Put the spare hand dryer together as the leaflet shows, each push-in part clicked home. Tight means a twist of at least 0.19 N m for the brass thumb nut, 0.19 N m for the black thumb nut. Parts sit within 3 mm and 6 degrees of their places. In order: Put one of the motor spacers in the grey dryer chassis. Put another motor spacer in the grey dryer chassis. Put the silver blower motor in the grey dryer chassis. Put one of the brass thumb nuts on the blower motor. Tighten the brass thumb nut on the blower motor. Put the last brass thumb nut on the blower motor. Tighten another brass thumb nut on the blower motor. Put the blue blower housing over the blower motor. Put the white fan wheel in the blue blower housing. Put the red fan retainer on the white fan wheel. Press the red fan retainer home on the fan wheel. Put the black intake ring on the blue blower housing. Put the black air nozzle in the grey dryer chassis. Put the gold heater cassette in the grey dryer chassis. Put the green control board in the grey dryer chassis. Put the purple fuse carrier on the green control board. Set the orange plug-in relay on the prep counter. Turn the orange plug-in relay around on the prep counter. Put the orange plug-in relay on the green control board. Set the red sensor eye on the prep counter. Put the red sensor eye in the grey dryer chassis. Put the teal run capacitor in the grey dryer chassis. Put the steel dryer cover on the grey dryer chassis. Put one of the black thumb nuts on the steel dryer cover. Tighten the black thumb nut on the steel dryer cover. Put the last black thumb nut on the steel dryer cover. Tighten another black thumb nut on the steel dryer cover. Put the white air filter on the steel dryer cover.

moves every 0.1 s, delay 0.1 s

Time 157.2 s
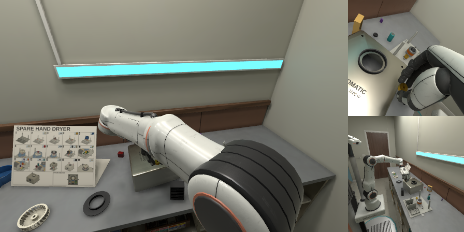C528 R487621371502600501593497536016t521546676i534584678m509584678r486561579l469559572e522540275

R540500497499512499500
R527500498499508499500
R514500498500504498500
R505500499
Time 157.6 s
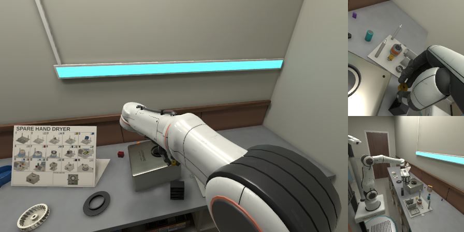C528 R501621370502600500598498522016t521546676i534584678m509584678r486561579l469559572e525540273

R501500500
hold
hold
hold
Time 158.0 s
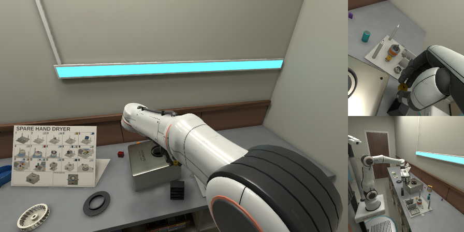C528 R502621370504600500598496521016t521546676i534584678m509584678r486561579l469559572e525540273

hold
R500500500
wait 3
R501498499
R501493499e500493500
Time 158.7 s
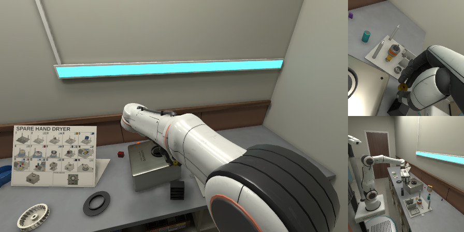C528 R502622370504600500598496521016t521546676i534584678m509584678r486561579l469559572e525540273

R501486499e500485501
R501479500e500480501
R501475500e500479500
R501473500e500479500
